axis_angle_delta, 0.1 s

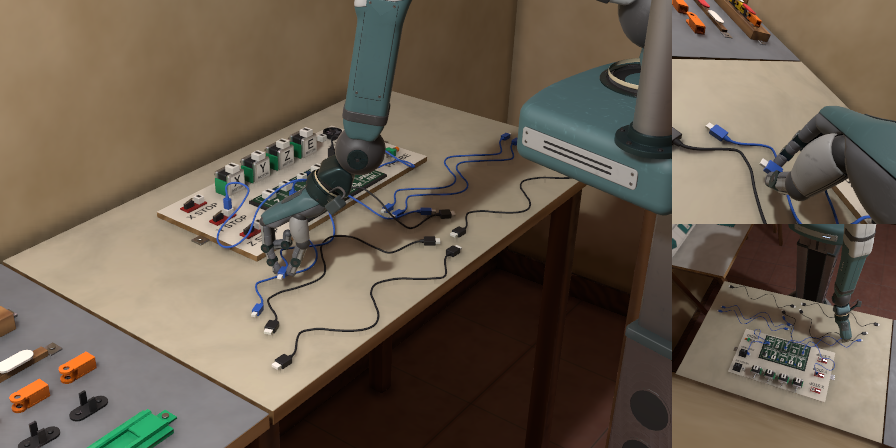R 436 373 35, -7 13 -99, 85 52 0, 2, tips 15 34 124, 16 57 125, 6 44 65. Base. Camera -654 1175 867, 67 -56 -49, -64 -76 -1

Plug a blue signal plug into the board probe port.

position: 0.3 -0.3 0.3; rotation: 0.39 -0.14 -0.91 1.1; gripper: 0.0; thumb: 0.1 0.6 -0.2; index: 0.1 -0.6 -0.2; middle: 0.0 0.0 0.0
base: 0.0 0.0 0.0
